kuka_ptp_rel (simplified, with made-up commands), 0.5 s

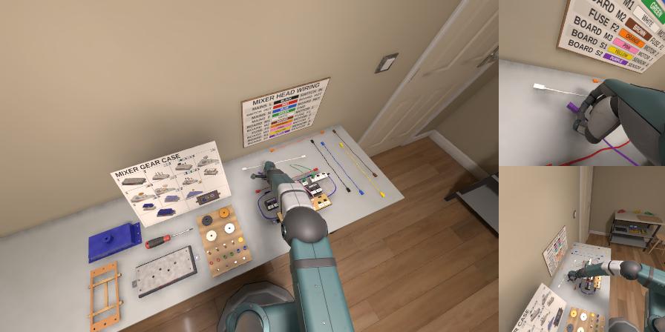R joints -85 85 54 2 22, 93 731 31, -22 10 -97, 38 92 0, 0, tips 18 41 108, 19 53 109, 6 44 66. Torso joints 813. Base. Head 82 58. Camera -51 242 930, 7 52 -85, 99 -14 0

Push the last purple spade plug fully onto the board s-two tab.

PTP_REL {A1 0.57, A2 -6.51, A3 6.71, A4 -0.38, A5 -0.04}
SET_middle({middle_x 0.0, middle_y 1.0, middle_z -1.8})
